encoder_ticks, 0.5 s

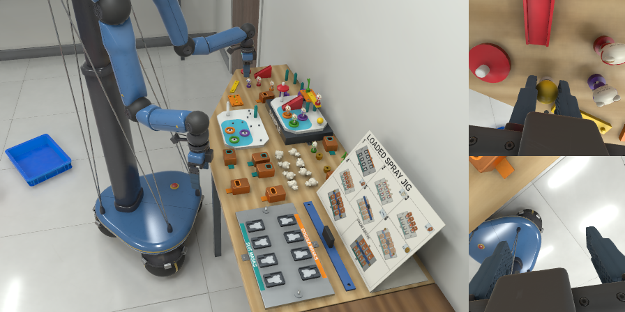R joints 31 2 110 0 -112 -28, 388 -402 903, 0 0 -100, -5 -100 0, 94. L joints 35 9 91 0 -100 -21, 416 453 839, 0 0 -100, 25 -97 0, 26. Torso joints 736. Base. Camera 680 -1437 1894, -13 75 -64, 98 18 1
2404,2074,3302,2048,769,1728,94,2449,2148,3079,2047,916,1813,26,736,0,0,2048

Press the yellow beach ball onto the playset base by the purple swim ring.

2404,2074,3302,2048,769,1728,94,2297,2132,3250,2048,759,1965,1,736,0,0,2048
